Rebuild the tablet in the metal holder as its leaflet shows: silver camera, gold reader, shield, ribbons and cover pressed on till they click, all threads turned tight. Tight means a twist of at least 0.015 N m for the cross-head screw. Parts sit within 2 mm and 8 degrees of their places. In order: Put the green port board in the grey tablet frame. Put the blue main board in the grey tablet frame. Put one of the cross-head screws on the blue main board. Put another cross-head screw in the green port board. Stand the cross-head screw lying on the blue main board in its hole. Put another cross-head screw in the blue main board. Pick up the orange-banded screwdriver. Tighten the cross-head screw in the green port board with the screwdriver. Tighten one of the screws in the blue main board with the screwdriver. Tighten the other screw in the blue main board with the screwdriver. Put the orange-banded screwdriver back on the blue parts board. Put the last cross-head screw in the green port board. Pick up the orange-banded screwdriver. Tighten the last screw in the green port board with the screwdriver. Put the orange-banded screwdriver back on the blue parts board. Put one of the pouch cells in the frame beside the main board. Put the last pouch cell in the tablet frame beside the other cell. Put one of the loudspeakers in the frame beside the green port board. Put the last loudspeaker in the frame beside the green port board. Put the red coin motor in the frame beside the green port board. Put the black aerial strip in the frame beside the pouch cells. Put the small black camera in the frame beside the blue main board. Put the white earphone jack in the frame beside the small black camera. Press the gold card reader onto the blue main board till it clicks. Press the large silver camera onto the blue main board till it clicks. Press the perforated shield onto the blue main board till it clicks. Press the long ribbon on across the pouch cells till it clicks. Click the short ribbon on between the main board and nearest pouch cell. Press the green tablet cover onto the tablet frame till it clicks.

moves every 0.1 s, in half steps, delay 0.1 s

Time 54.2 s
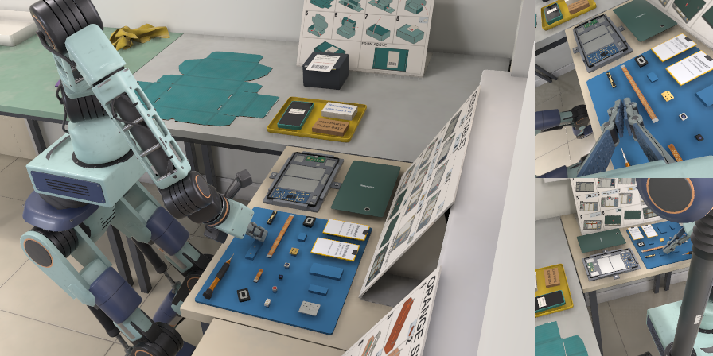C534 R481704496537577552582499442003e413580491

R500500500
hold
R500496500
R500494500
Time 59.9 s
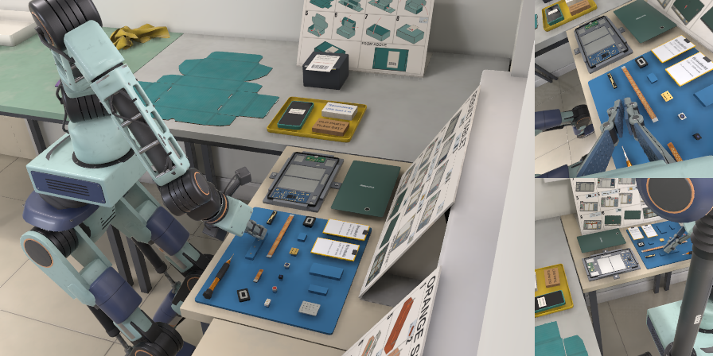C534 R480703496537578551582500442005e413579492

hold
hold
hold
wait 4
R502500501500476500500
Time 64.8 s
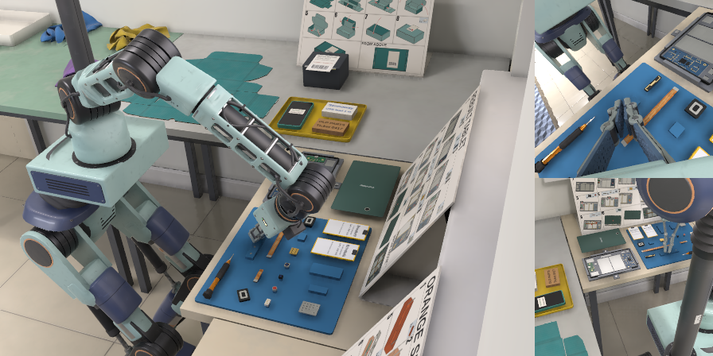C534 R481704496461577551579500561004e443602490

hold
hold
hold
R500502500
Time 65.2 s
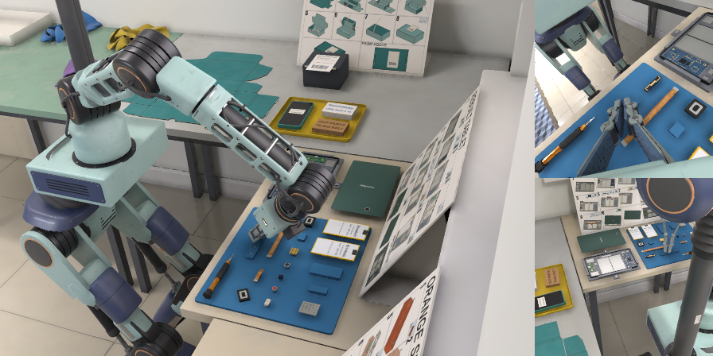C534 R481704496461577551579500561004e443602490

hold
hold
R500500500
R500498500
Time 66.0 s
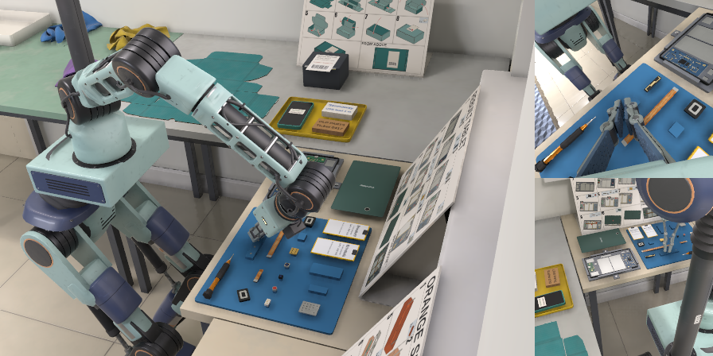C534 R481703496461577551579500561005e443601490

hold
hold
hold
hold
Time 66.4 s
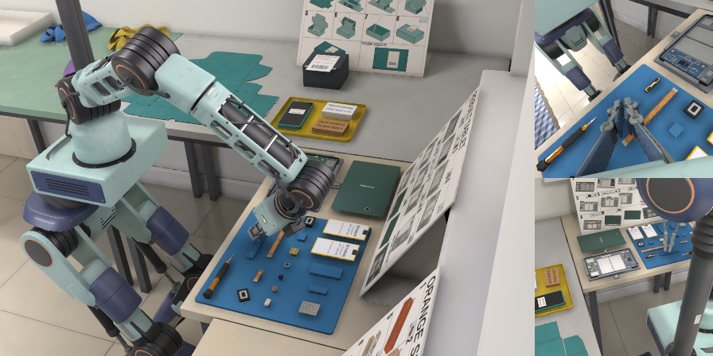C534 R481703496461577551579500561005e442600490

hold
hold
hold
hold
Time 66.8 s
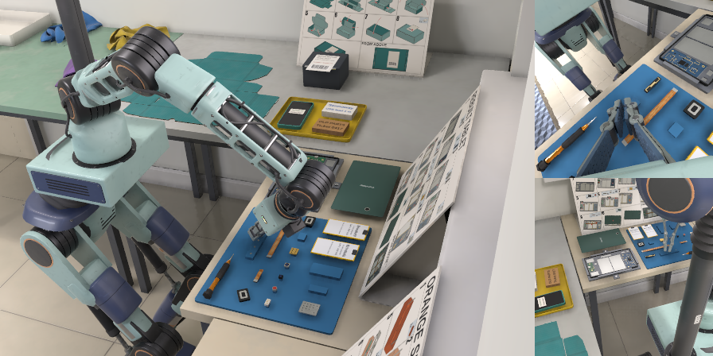C534 R481703496461577551579500561005e442601490

hold
hold
hold
hold
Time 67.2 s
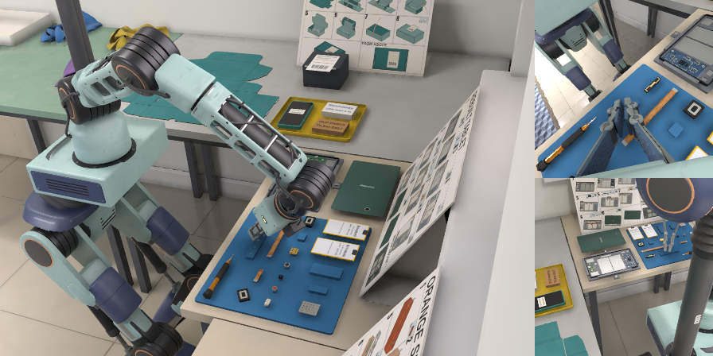C534 R481703496461577551579500561005e442601490

hold
hold
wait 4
R500498500500524500500e487490496
R498498499500548500500
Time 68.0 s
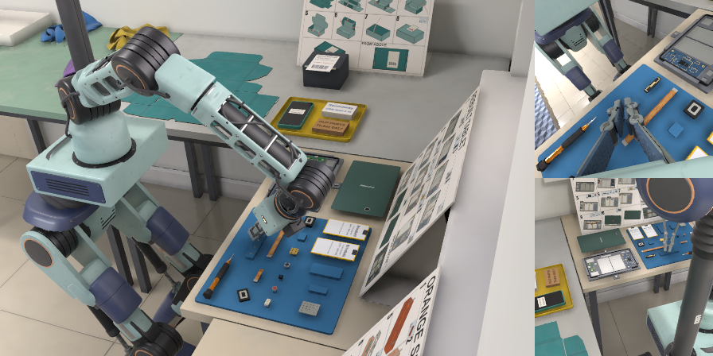C534 R482703496464577553583500555005e441600490

R496498498500558500500
R498500499500558500500
R498500499500558500500
R498498499500558500500
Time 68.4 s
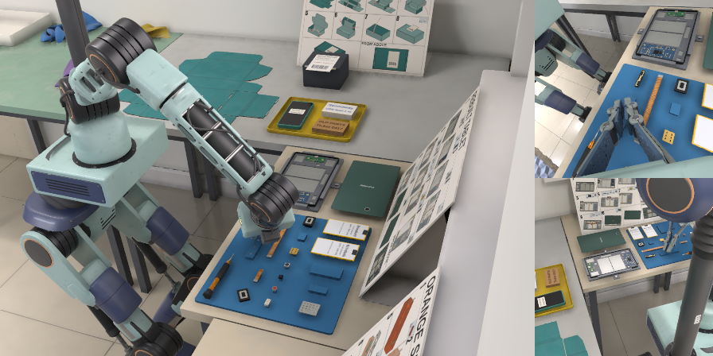C534 R481703496490577563599500515005e431593487

R498498499500558500500
R498500499501558498500
R497500501501558498500
R497498501500558500500
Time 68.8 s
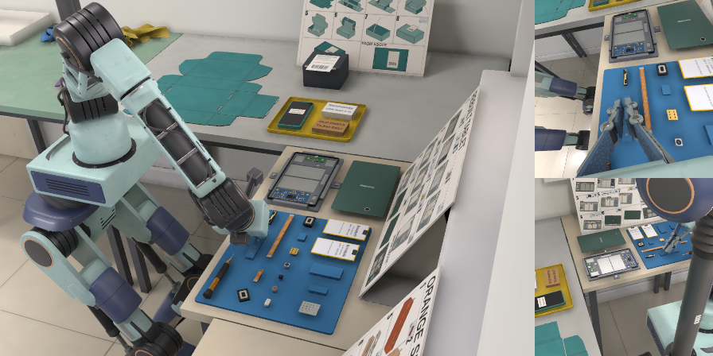C534 R480703496519576562596499471005e419585488

R499498502499558502500e460460523
R500500500500554500500
R500502500498546499500
R498504499498536499500
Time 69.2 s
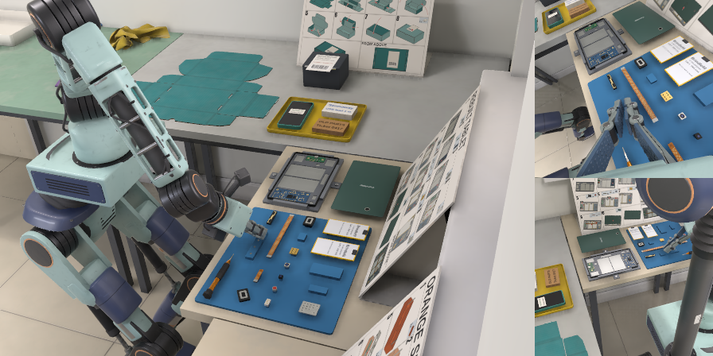C534 R480703496542577548576499435005e410578492

R500504500500520500500
hold
hold
R500500500500500500500
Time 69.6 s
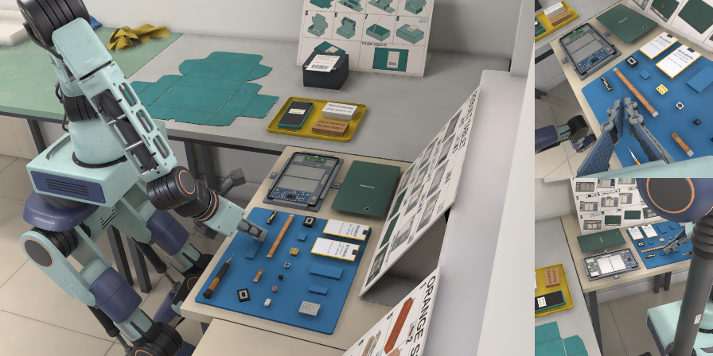C534 R480703496546577544570499428005e408577493

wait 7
R500504500
R500506500
R500508500
R500506500
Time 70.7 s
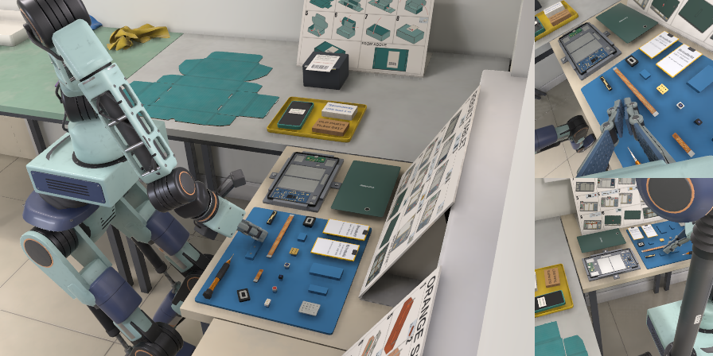C534 R480704496546577544570499428005e408578492

hold
hold
hold
hold
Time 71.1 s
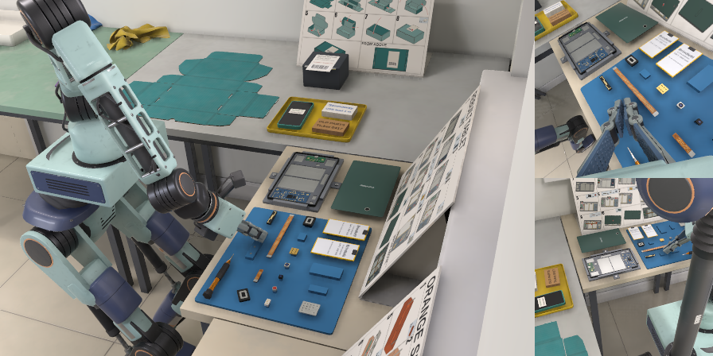C534 R480704496547577544570499428004e408578492

hold
hold
hold
R500502500
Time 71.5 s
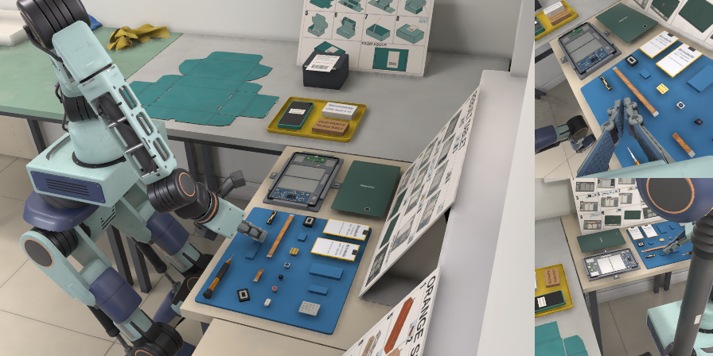C534 R480704496547577544570499428004e408578492

hold
hold
R500500500
hold
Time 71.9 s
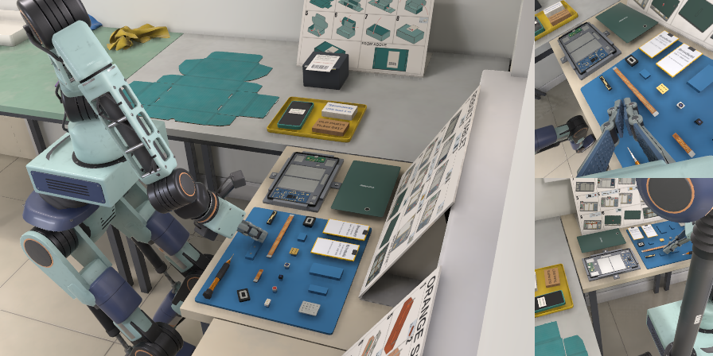C534 R480704496547577544570499428004e408578492

R500498500
R500496500
R500492500
R500492500
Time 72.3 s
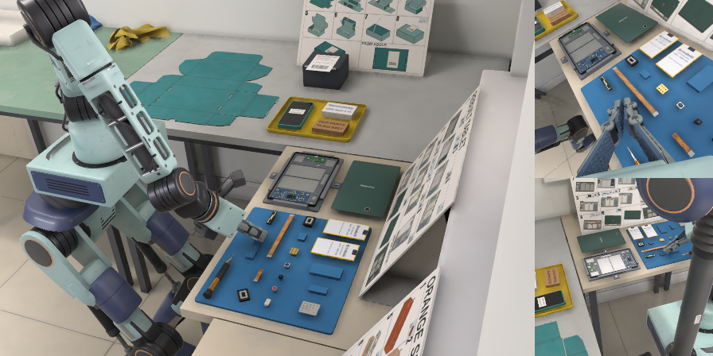C534 R480704496546577544570499428004e408577493

hold
R500498500
hold
hold
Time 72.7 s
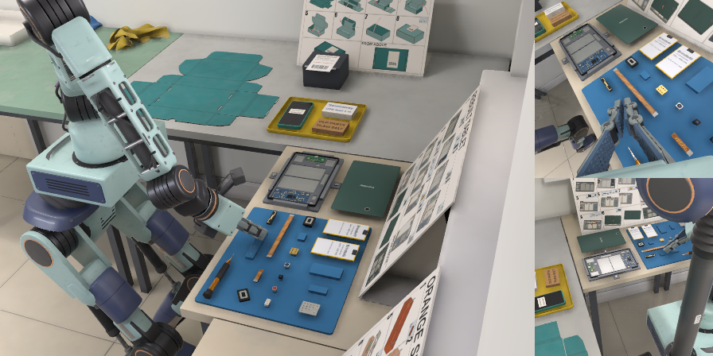C534 R480703496546577544570499428004e408576493

hold
hold
hold
hold
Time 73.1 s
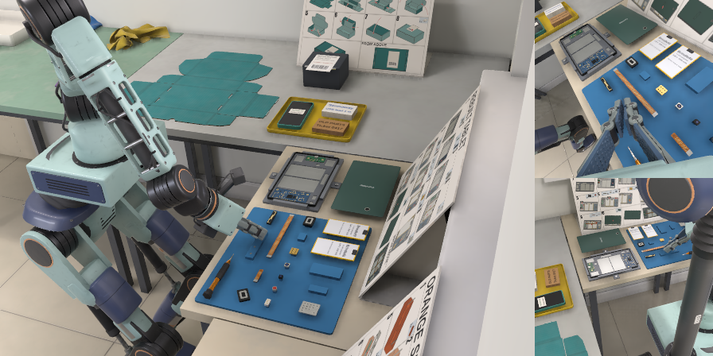C534 R480703496546577544570499428004e408576493

hold
hold
hold
hold
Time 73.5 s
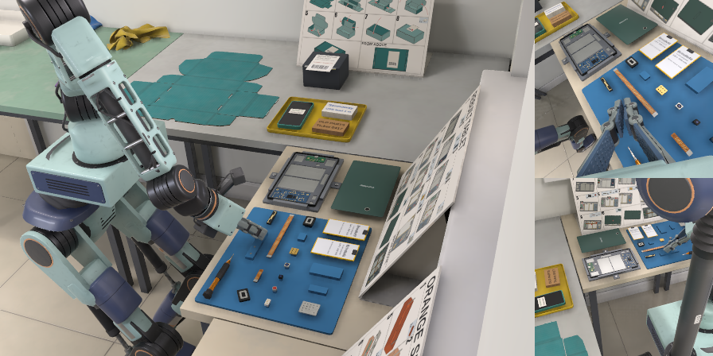C534 R480703496546577544570499428004e408576493

hold
R503492508
R507486521499496502500
R515484538498494504500
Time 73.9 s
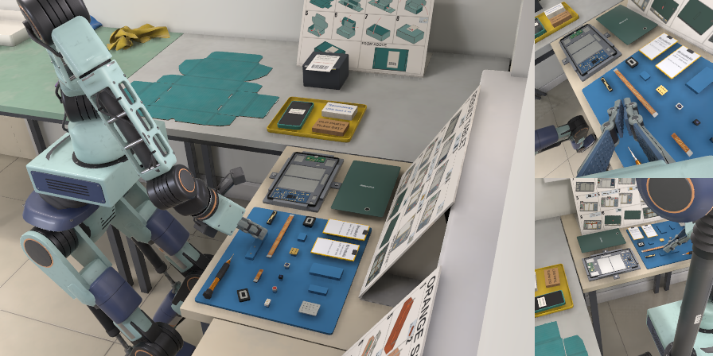C534 R481702497546577544570499428004e409575495

R522488555496492503500
R529490572496488503500
R534492585496486503500
R538494592496486503500
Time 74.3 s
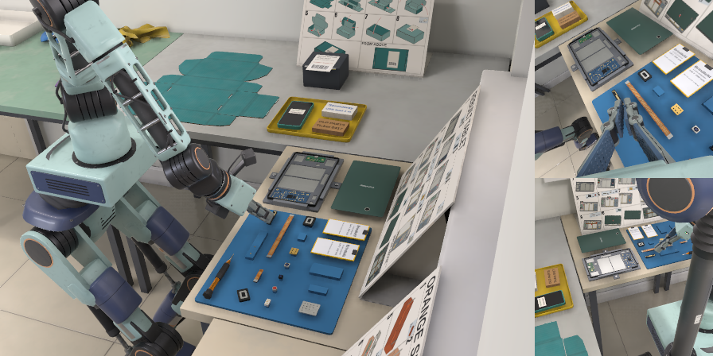C534 R486699510541579546575499434004e414572501

R538496596496486505500
R540498597496486505500
R538498596495486502500
R538500596495486502500
